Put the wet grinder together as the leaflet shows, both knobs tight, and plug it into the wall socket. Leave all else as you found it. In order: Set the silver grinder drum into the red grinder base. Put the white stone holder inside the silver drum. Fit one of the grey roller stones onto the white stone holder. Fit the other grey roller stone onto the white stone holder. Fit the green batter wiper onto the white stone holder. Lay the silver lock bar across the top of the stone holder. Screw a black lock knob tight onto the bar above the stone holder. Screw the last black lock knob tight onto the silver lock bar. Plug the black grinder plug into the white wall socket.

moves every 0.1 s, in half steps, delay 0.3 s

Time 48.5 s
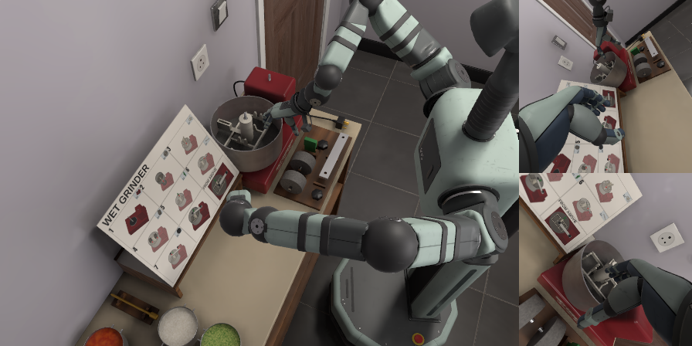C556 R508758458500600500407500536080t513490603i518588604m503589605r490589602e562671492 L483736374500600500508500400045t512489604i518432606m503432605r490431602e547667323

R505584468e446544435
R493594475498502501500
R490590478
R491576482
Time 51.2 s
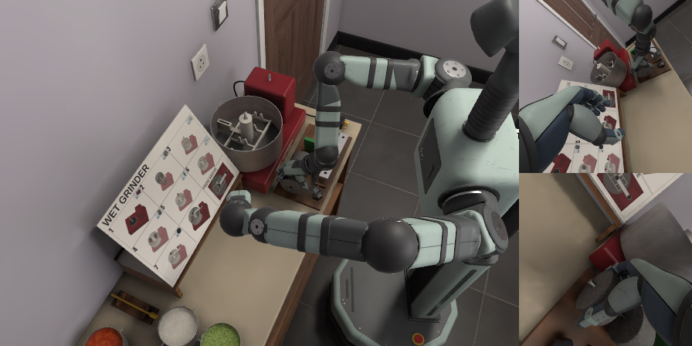C556 R515807442500600500410500543080t513490603i518588604m503589605r490589602e540702462 L483736374500600500508500400045t512489604i518432606m503432605r490431602e547667323

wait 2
Rt500503501i500497501m500497500r500496500
Rt500504501i500495501m500495500r500495500
Rm500495500r500495500
Rt500499500i500501500m500495500r500495500
Rm500495500r500495500
Rt500503501i500498500m501500500r500499500
R503500501t500520503i499488502m500496500r500497501
Rt501538501i499479502m500491500r500494501
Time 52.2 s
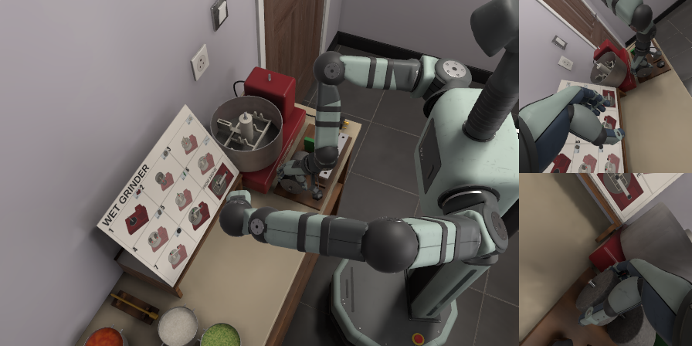C556 R515807442500600500410500543079t513492604i518585605m503584605r490584602e540702462 L483736374500600500508500400045t512489604i518432606m503432605r490431602e547667323

Rt502548496i499474501m500485499r500492501
Rt501545496i500474501m500485500
Ri500473501m500484500r501491501
hold
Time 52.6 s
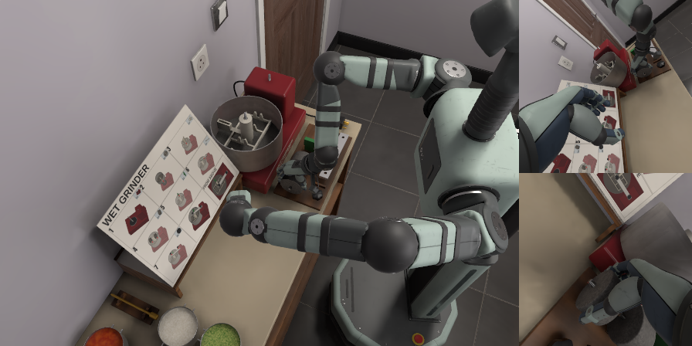C556 R515807442500600500410500543075t513496605i517583605m503583605r489583602e540702462 L483736374500600500508500400045t512489604i518432606m503432605r490431602e547667323

R503490501
R500476500e503484509
R497456499e506472517
R498436501e509452514
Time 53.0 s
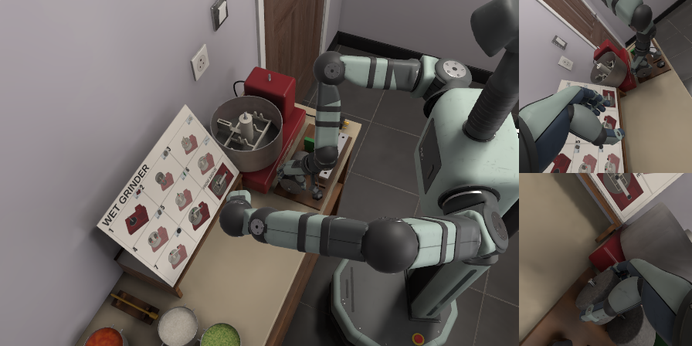C556 R515807442500600500410500543073t514497605i517583606m503583605r489583602e540702462 L483736374500600500508500400045t512489604i518432606m503432605r490431602e547667323

R501414502t499544495e514436516
R501400502e522424520
R499392503
R497390503
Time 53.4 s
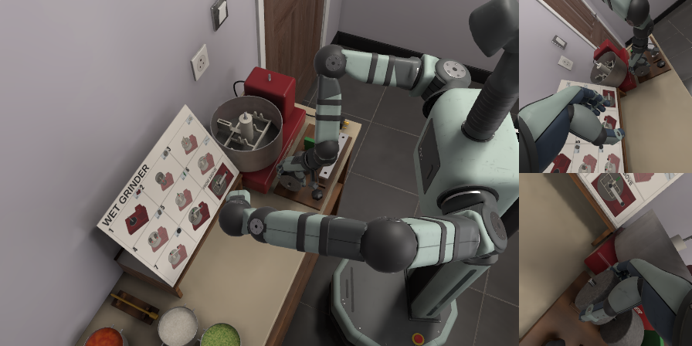C556 R514802442500600500410500543073t514497605i517583606m503583606r490582602e541697465 L482736374500600500508500400045t512489604i518432606m503432605r490431602e547667323

R495388504t498544495m501485499
R495390504
R484404510
R467426521
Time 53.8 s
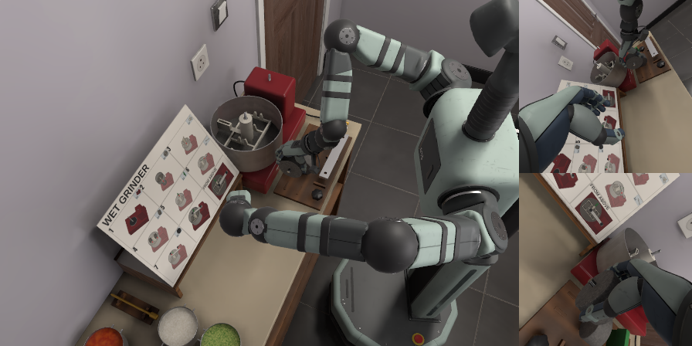C556 R514782442500600499410500543073t514496605i517583606m503583606r490582602e547680469 L483736374500600500508500400045t512489604i518432606m503432605r490431602e547667323

R444454533
R422478543e501518532
R410494550
R408500551
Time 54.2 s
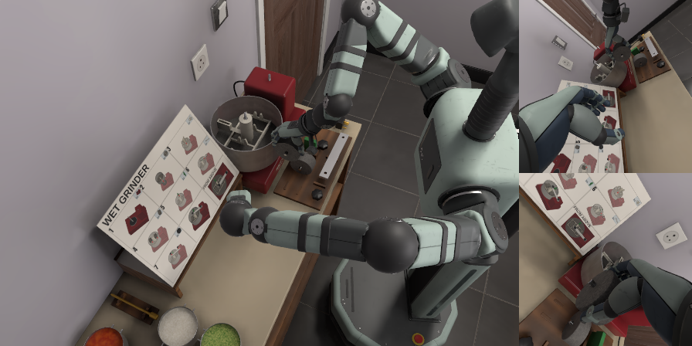C556 R510760444500600499410500543073t512496605i518582606m504582606r490582602e556667475 L483736374500600500508500400045t512489604i518432606m503432605r490431602e547667323

R414500549
R422500543
R435506537
R452516526
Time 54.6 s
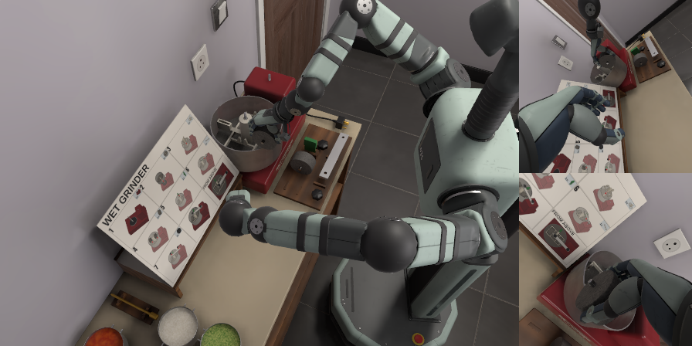C556 R491758454500600499410501543073t512496605i518582606m504582606r490582602e555671480 L482736374500600500508500400045t512489604i518432606m503432605r490431602e547667323

R466526517
R473532512
R481536511t501544496m500485499
R486532509
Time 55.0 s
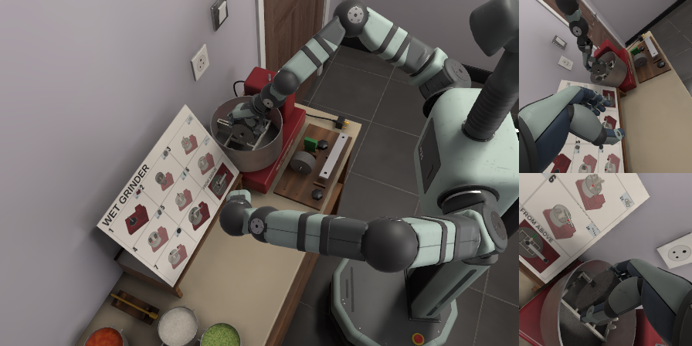C556 R477760462500600499410501543073t512496605i518582606m504582606r490582602e551677479 L482736374500600500508500400045t512489604i518432606m503432605r490431602e548667323

R491522505
hold
hold
hold
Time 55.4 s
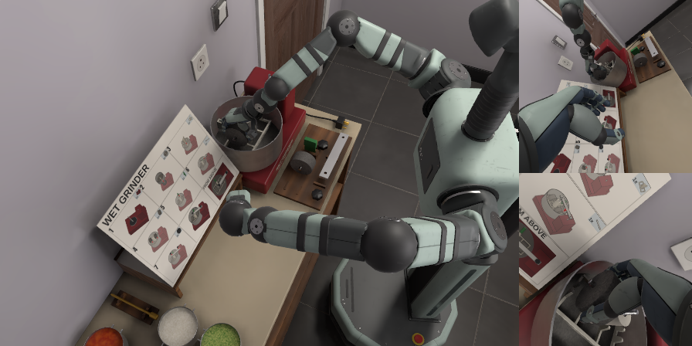C556 R471768464500600499410500543073t512496605i518582606m504582606r490582602e548683478 L482736374500600500508500400045t512489604i518432605m503432605r490431602e548667323

hold
hold
R502496499502500499500
hold
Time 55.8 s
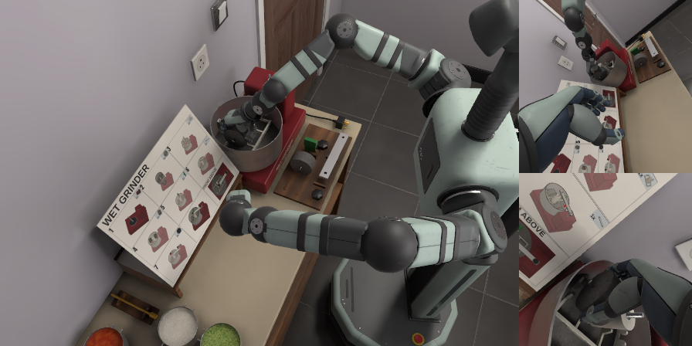C556 R471770465500600499410500543073t512496605i518582606m504582606r490582602e547684477 L482736374500600500508500400045t512489604i518432606m503432605r490431602e548667323

R502496499502500499500
hold
R504494500502500499500
R504494500t502544496r500492501
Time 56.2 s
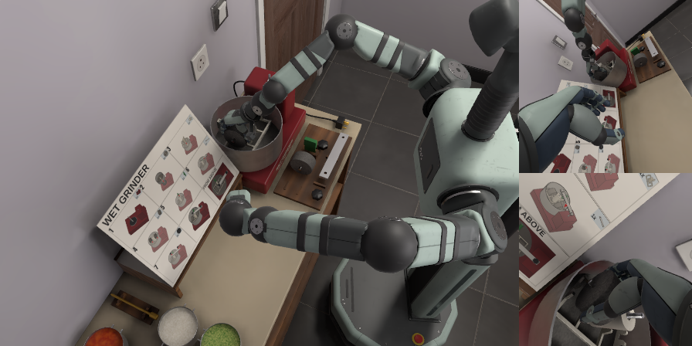C556 R470770465500600500410500543073t512496605i518582606m504582606r490582602e547685477 L482736374500600500508500400045t512489604i518432606m503432605r490431602e548667323

hold
R502494499
R502496499502500499500
hold
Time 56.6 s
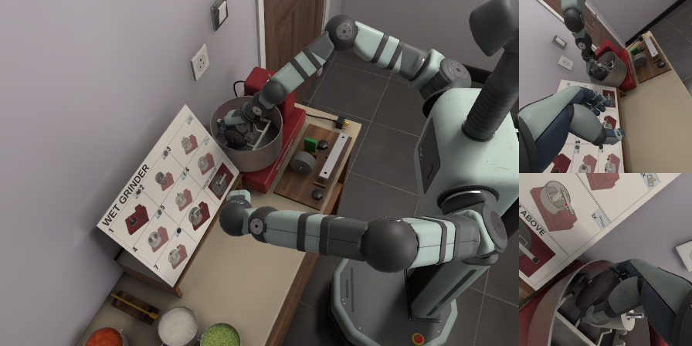C556 R470770465501600501410500543073t513496605i518582606m504582606r490582602e547685476 L482736374500600500508500400045t512489604i518432606m503432605r490431602e548667323

R504496499502500499500
hold
R502494499502500499500
hold
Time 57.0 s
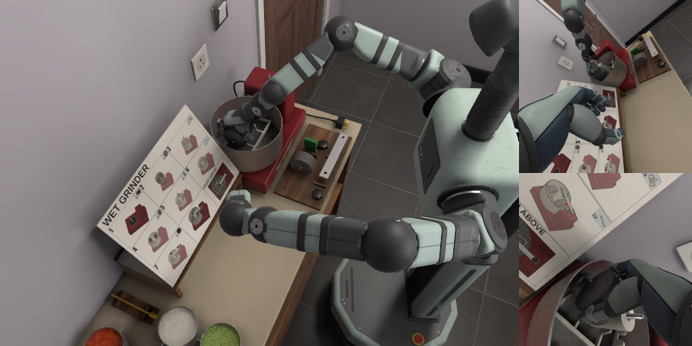C556 R470770465501600502410500543073t514496605i518582606m504582606r490582603e546685476 L482736374500600500508500400045t512489604i518432606m503432605r490431602e548667323

hold
R504498500
R504504500502500499500
R504512500
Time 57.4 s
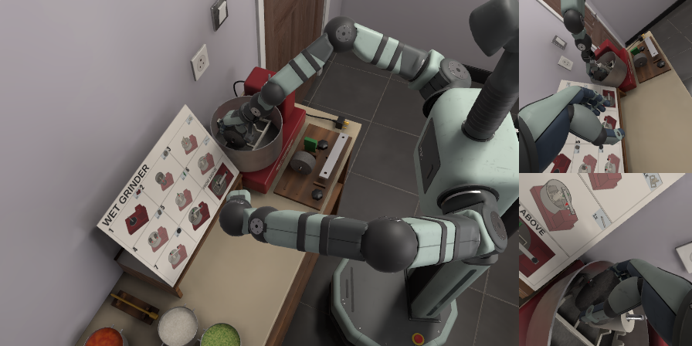C556 R470770465502600503410500543073t514496605i518582606m504582606r490582603e546685475 L482736374500600500508500400045t512489604i518432606m503432605r490431602e548667323

R504518499
R502524499
R502528499
R504528500
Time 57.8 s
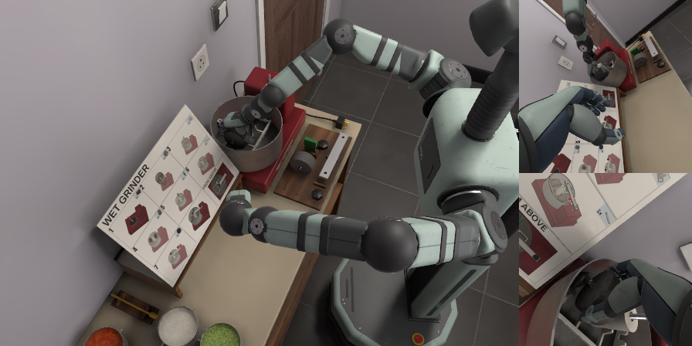C556 R470773465502600503410501543073t514496605i518582606m504582606r490582603e546686474 L482736374500600500508500400045t512489604i518432605m503432605r490431602e548667323

R504522500
R504516500
R504512499
R504514499
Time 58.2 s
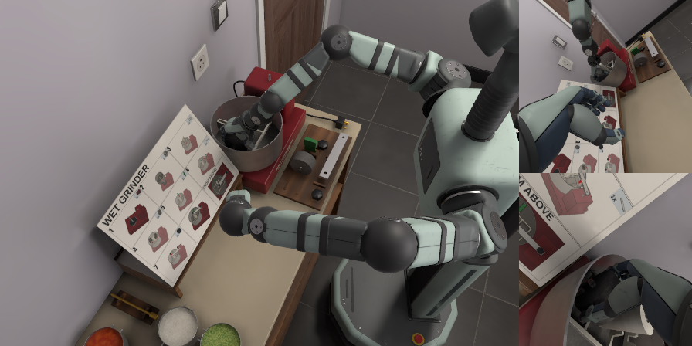C556 R470780465502600503410501543073t514496605i518582606m504582606r490582603e544690474 L482736374500600500508500400045t512489604i518432606m503432605r490431602e548667323

R502512499t499544496m499485499
R504510500
R504504500
hold
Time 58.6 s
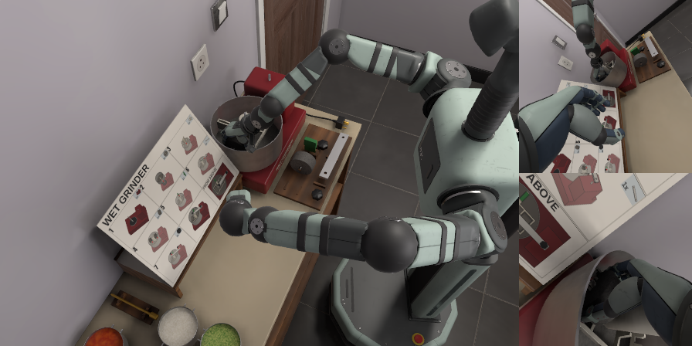C556 R470784465502600503410500543073t514496605i518582606m504582606r490582603e543693473 L482736374500600500508500400045t512489604i518432606m503432605r490431602e548667323

hold
hold
hold
hold
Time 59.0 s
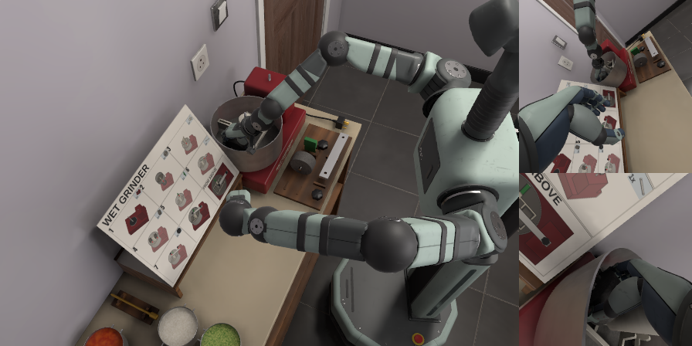C556 R470785465502600503410500543073t513496605i517582606m503582606r489582603e543694473 L482736374500600500508500400045t512489604i518432606m503432605r490431602e548667323

R504494499
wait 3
R502496499t499522501i501487501m500492500r500496500
Rt499500500i500499500m500499500r500500501
R504496500t500499500i500501500m500501500r500501500
Rr500501500
Rt500501500i500501500m500502500r500502500
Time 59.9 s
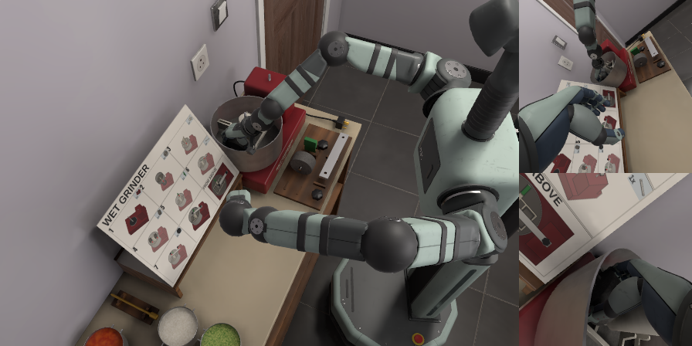C556 R470786465502600503410500543074t513495605i518582606m503582606r489582602e543694473 L482736374500600500508500400045t512489604i518432606m503432605r490431602e548667323

R503498501t500500501i500501500r500502500
R503482501t500497499i500503499m500504500r500504500
R503460501e503484503
R504434500m500503500r500503500e512466509
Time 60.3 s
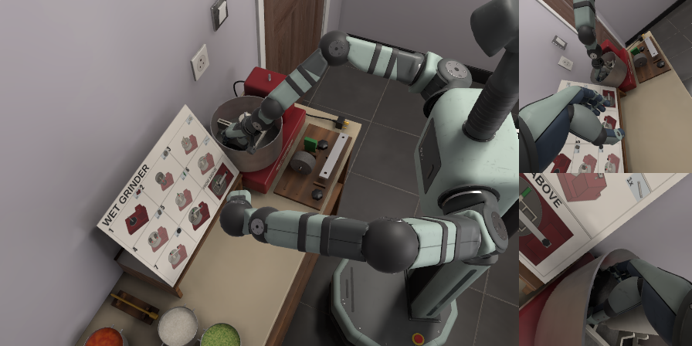C556 R470785465502600504410500543078t513494604i518584606m503584606r489584603e543694473 L483736374500600500508500400045t512489604i518432606m503432605r490431602e548667323

R508418499i500502500m500502500r500502500e515454505
R522414496e520446508
R539426490i500501500m501501500r500501499e524450514
R567450484e528456524
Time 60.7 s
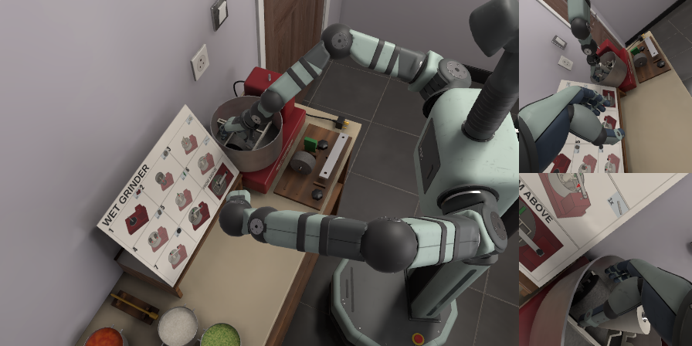C556 R470775465502600504410500543080t513491603i518587605m503588606r489588603e544690474 L482736374500600500508500400045t512489604i518432606m503432605r490431602e547667323

R589472480
R602486477498502501500
R608492475
R611496472498500501500
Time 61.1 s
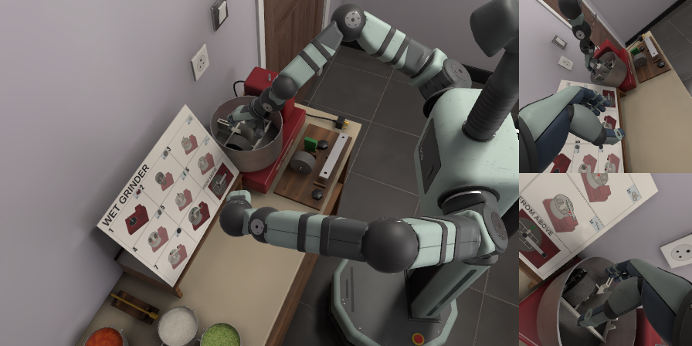C556 R480762462502600503410500543080t513491603i518588605m503589606r489589602e550678478 L483736374500600500508500400045t512489604i518432606m503432605r490431602e547667323

R611498472498500501500
R608502475
R599508481498500501500e505490496
R579530490
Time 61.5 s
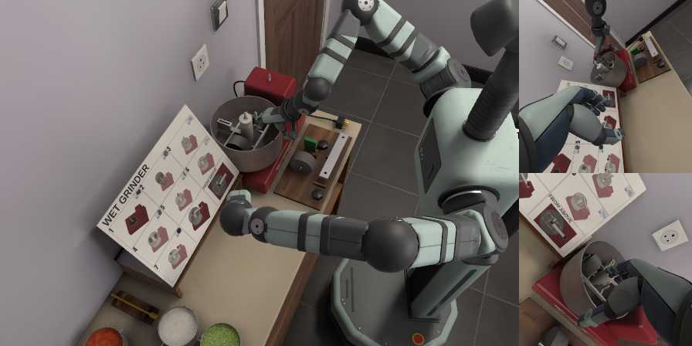C556 R502761457500600502410499543080t513491603i518588605m504589606r489589602e557671483 L483736374500600500508500400045t512489604i518432606m503432605r490431602e547667323

R559554504497500499500
R538580516
R522594526
R514594527
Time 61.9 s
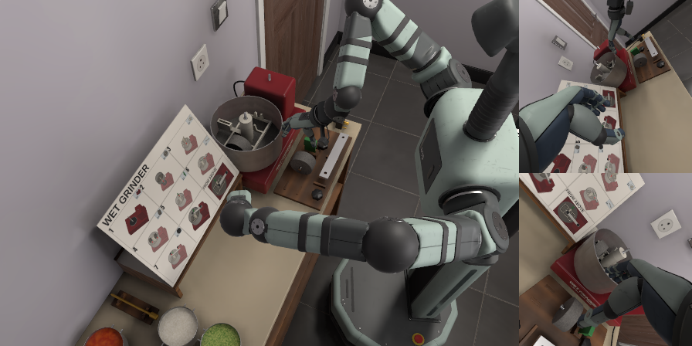C556 R521765454499600501410499543080t513491603i518588605m504589606r489589602e558668482 L483736374500600500508500400045t512489604i518432606m503432605r490431602e547667323

R511582524e477574519
R509562518
R507542514
R505520507
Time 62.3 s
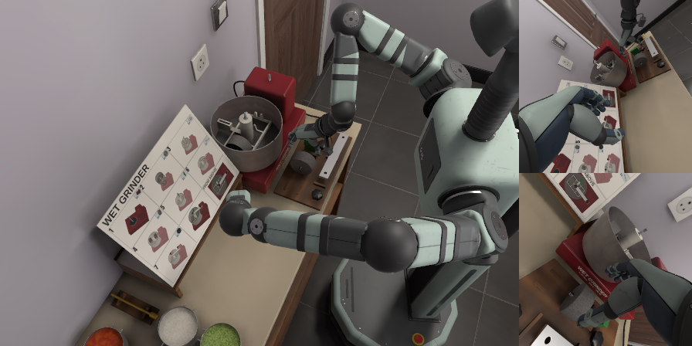C556 R525784459500600501410500543080t513491603i518588605m504589606r489589602e551681482 L482736374500600500508500400045t512489604i518432606m503432605r490431602e547667323

R504506500
hold
hold
hold
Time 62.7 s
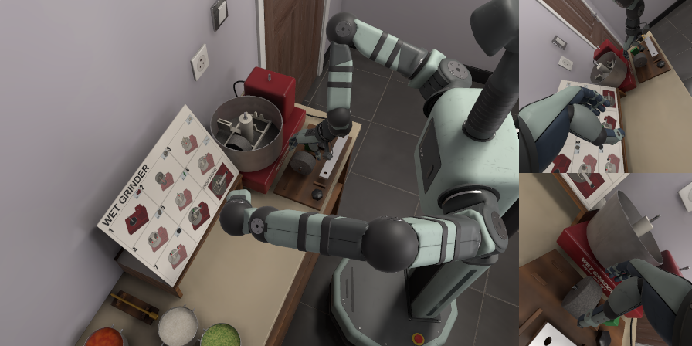C556 R525792461500600501410500543080t513491603i518588605m504589606r489589602e549690485 L483736374500600500508500400045t512489604i518432606m503432605r490431602e547667323

hold
R500514500
R498528501
R496538501
R496540501
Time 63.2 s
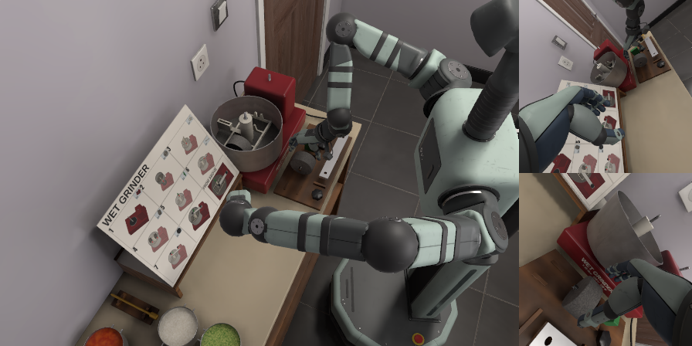C556 R525792461500600501410500543080t513491603i518588605m504589606r489589602e549690485 L483736374500600500508500400045t512489604i518432606m503432605r490431602e547667323

R500540500
R502538499
R502534499
R502528499
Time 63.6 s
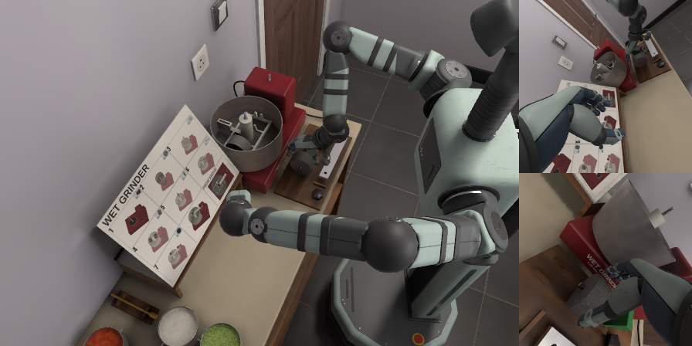C556 R524800462500600501410500543080t513491603i518588605m504589606r489589602e547696485 L482736374500600500508500400045t512489604i518432605m503432605r490431602e547667323

R503514501
hold
R502500499
hold
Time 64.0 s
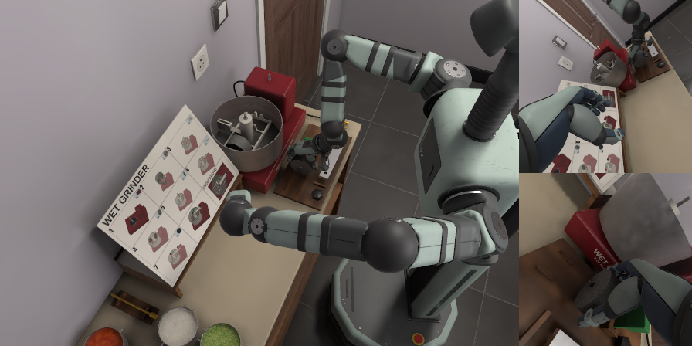C556 R524807462500600501410500543080t513491603i518588605m504589606r489589602e546702484 L483736374500600500508500400045t512489604i518432606m503432605r490431602e547667323

Rt499506501i500498500m500499499r500497500
Rt499509501i500499500m500496499r500494500
Rm500496500
Rt500502501i500501500m500494501r500494500
Rt500503501i500496501m500499501r501498501
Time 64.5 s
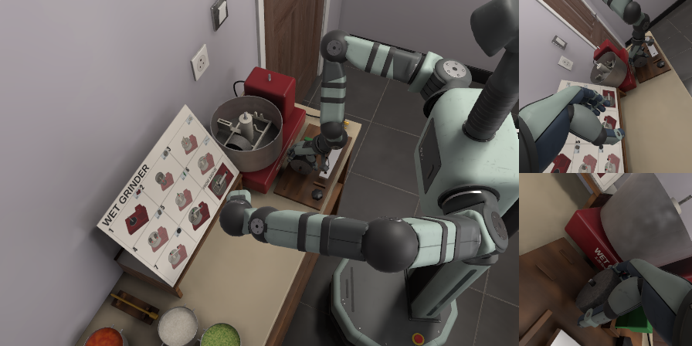C556 R524807462500600501410500543080t513492604i518588605m504588605r489588602e546702483 L483736374500600500508500400045t512489604i518432606m503432605r490431602e547667323

Rt500520501i500487502m500495500r501496501
Rt501539498i499478503m500491500r501495501
Rt502549492i499474502m500486500r500493501
Rm500486500
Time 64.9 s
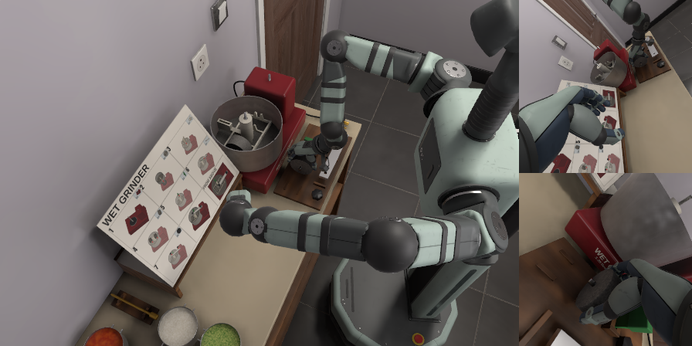C556 R524807462500600501410500543079t513494604i518587605m503585606r489584602e546702483 L483736374500600500508500400045t512489604i518432606m503432605r490431602e547667323

Ri500474502r500492501
R503496501i500473502r501492501
R503482501t501546492
R503466501
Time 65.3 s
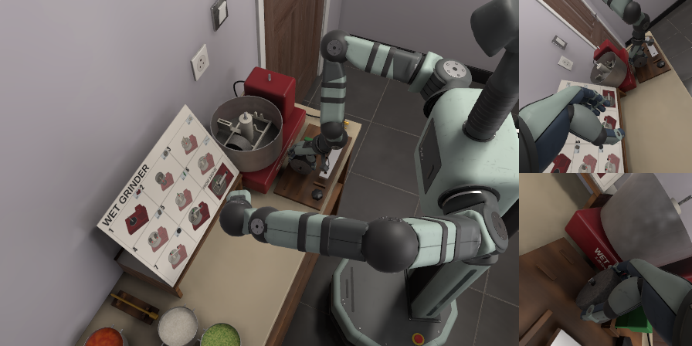C556 R524807462500600501410500543073t514499605i517585605m503585605r489585602e546702483 L483736374500600500508500400045t512489604i518432606m503432605r490431602e547667323

R500444500e510462509
R500424500e517446511
R500406500502500499500e523430511
R498394501
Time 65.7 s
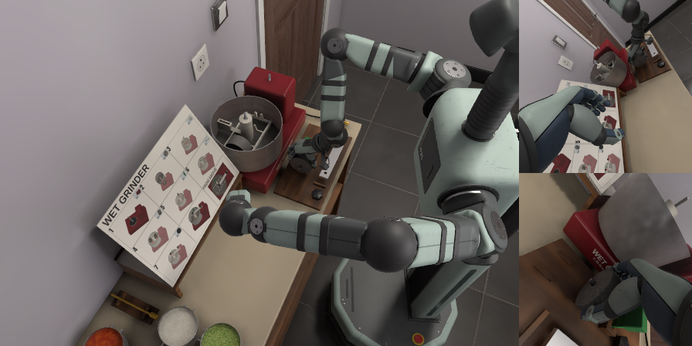C556 R524805462500600501410500543073t514498605i517584605m503584605r489584602e546700484 L482736374500600500508500400045t512489604i518432606m503432605r490431602e547667323

R496388501
R496388501
R497390503t500546492
R492394507
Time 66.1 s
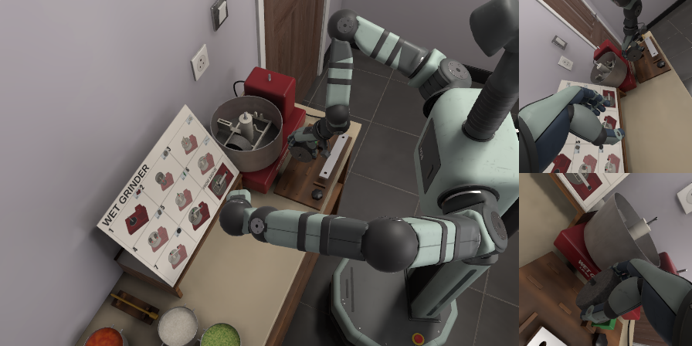C556 R524787462500600501410500543073t514498605i517584605m503584605r489584602e551686487 L483736374500600500508500400045t512489604i518432605m503432605r490431602e547667323

R477414519e555466533
R457440535e542494540
R438470552
R423488564501500502500
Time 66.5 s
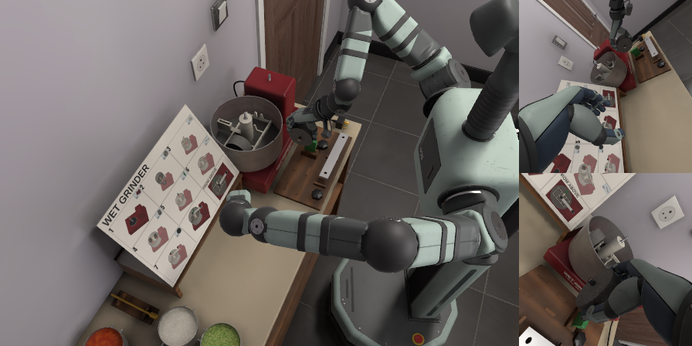C556 R522765463501600501410500543073t513498605i517584605m503584605r489584602e563669491 L483736374500600500508500400045t512489604i518432606m503432605r490431602e547667323

R417498571
R419498568
R427498561
R435502554
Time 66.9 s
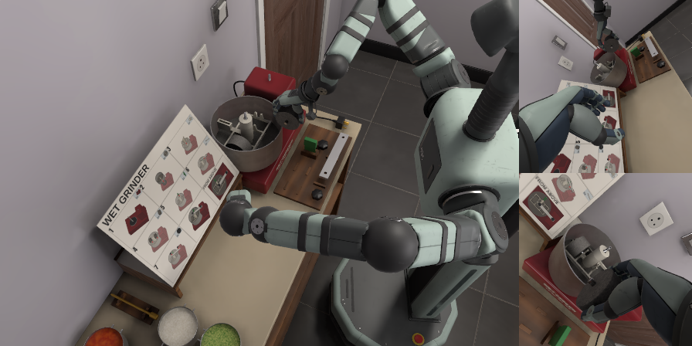C556 R510758473501600501410500543073t513498605i518584605m503584605r489584602e570670499 L482736374500600500508500400045t512489604i518432606m503432605r490431602e547667323

R449510540
R461518527
R472530517
R477536513
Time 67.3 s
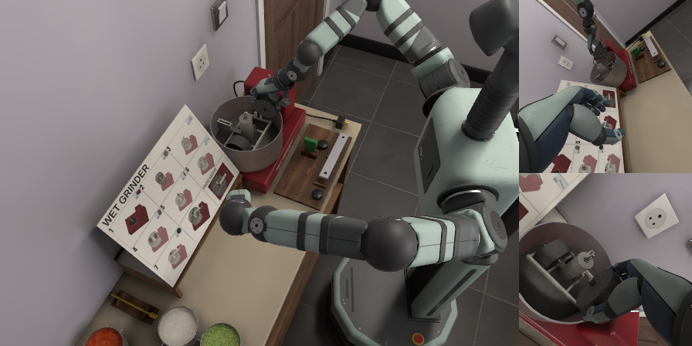C556 R494759486501600501410500543073t512498605i518584605m503584605r489584602e568675502 L482736374500600500508500400045t512489604i518432605m503432605r490431602e547667323

R482534509
R488528507
R494514502
hold
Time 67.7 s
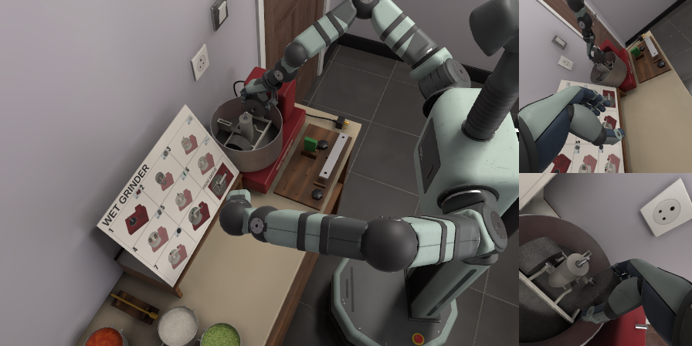C556 R486765491500600501410500543073t512498605i518584605m503584605r489584602e564680500 L482736374500600500508500400045t512489604i518432606m503432605r490431602e547667323

hold
hold
hold
hold
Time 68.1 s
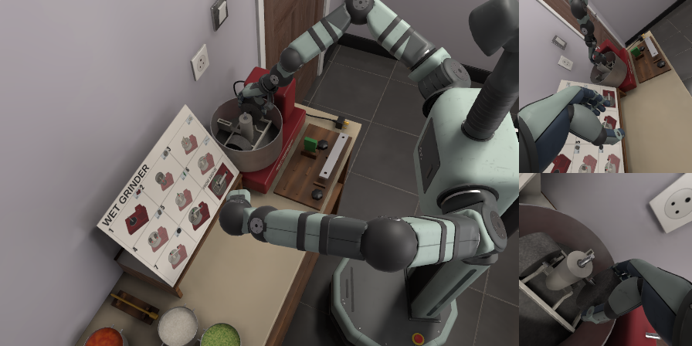C556 R484770492500600501410499543073t512498605i518584605m503584605r489584602e561683500 L482736374500600500508500400045t512489604i518432606m503432605r490431602e548667323

R503494497
hold
hold
R503494497
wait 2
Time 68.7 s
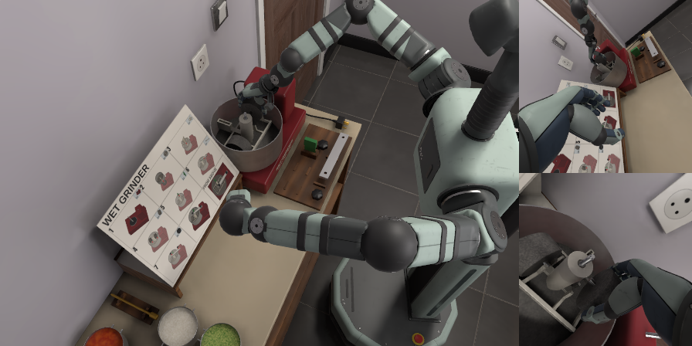C556 R484770492500600501410499543073t512498605i518584605m503584605r489584602e561683500 L482736374500600500508500400045t512489604i518432606m503432605r490431602e547667323

Re491494486
Re485478471
R504494499e484468461
Re482470458
R504494499500502500500e482474456
Re481476454
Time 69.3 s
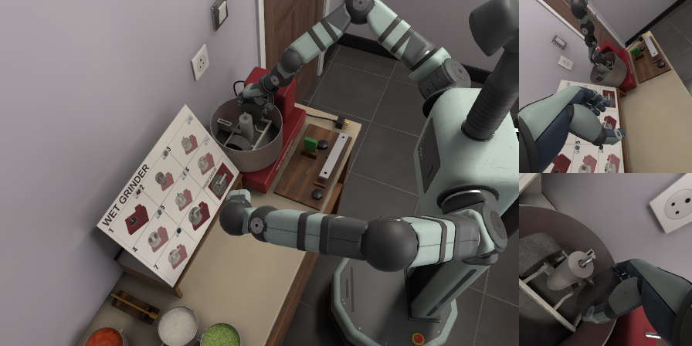C556 R484770492500600501410500543073t512498605i518584605m503584605r489584602e561681497 L482736374500600500508500400045t512489604i518432606m503432605r490431602e548667323

R504494500e484484463
Re491494480
hold
hold
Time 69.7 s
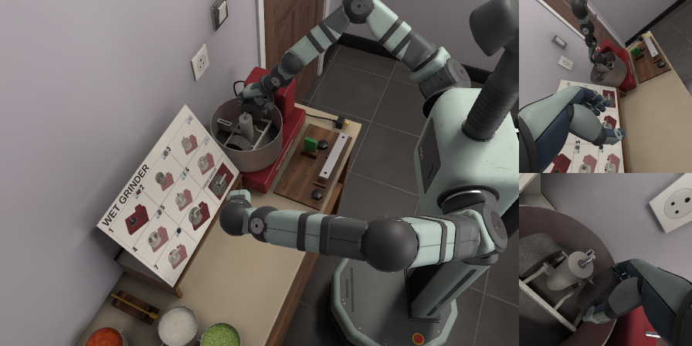C556 R484770492500600501410499544073t512498605i518584605m503584605r489584602e558674489 L482736374500600500508500400045t512489604i518432606m503432605r490431602e547667323

hold
R501504497
R501512497
R503522497
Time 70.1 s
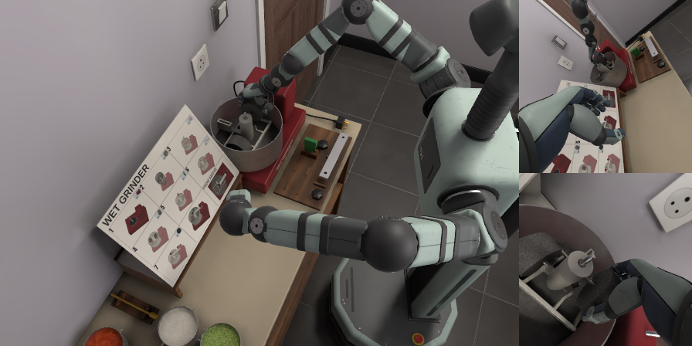C556 R484770492500600501410500544073t512498605i518584605m503584605r489584602e557673487 L482736374500600500508500400045t512489604i518432606m503432605r490431602e547667323

R504526499t503546492m501486499r499492501
R504530499
R502528499
R504522499
